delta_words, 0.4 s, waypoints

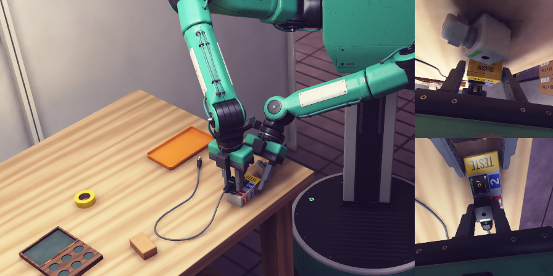R -30 1117 1428, 0 100 0, 79 -1 -62, 27. L 16 1152 1473, -44 71 -55, 78 0 -62, 60. Camera 1175, -5 56 83, 100 9 0

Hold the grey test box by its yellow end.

R up 1 near 1 ccw 1 close 27 L down 2 near 2 tipaway 0 close 40
